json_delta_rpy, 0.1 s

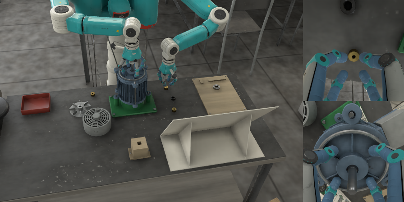R 459 17 217, 0 0 -100, -26 96 0, 66, tips 0 -40 123, 39 0 123, 0 40 123, -40 0 123. L 368 210 47, 0 0 -100, 79 -62 0, 30, tips 0 22 123, 22 0 123, 0 -22 123, -22 0 123. Base. Camera 1606 -150 1118, -71 16 -69, 19 98 4

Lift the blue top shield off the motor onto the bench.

{"left": {"position": {"x": 0.0, "y": 0.0, "z": 1.2}}}
